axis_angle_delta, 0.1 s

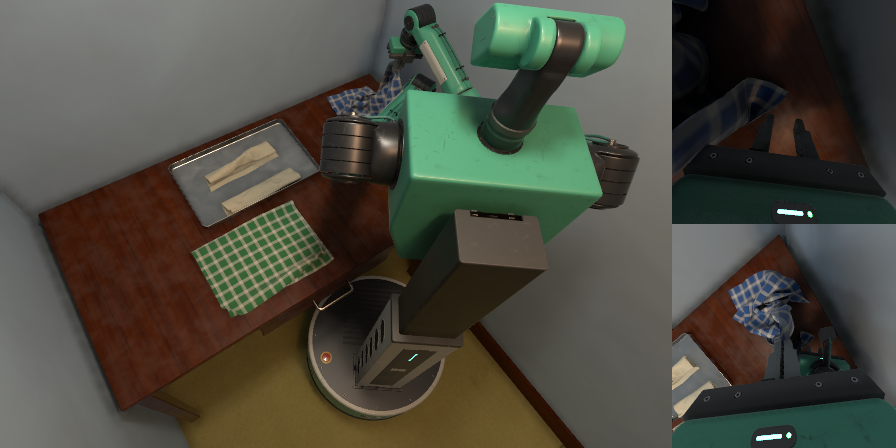R 708 77 1049, 14 11 -98, 23 -97 -7, 3. L 630 -6 842, 0 0 -100, -5 -100 0, 30. Base. Camera -443 305 1996, 49 -5 -87, 5 -99 9

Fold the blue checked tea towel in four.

right position: 0.0 0.0 0.0; gripper: 0.0
left position: 0.2 0.0 0.0; rotation: -0.13 -0.99 0.06 0.3
base: 0.0 0.0 0.0
